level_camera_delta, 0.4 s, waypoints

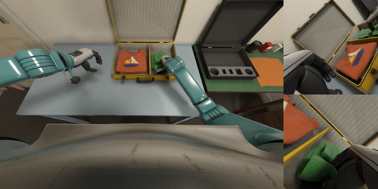R 139 520 430, 0 99 16, 1 -16 99, 15, tips 16 33 123, 21 63 125, 5 63 125. L -225 376 324, 10 97 24, -39 26 -89, 28, tips 15 -25 124, 21 -68 125, 4 -69 125. Base. Head 1 66. Camera 554, 0 91 41, 100 0 0

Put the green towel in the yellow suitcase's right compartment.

R501345499504500500486t501510497i500493498m500496498 L500500500500500500501t500500500i500500500 B500500500
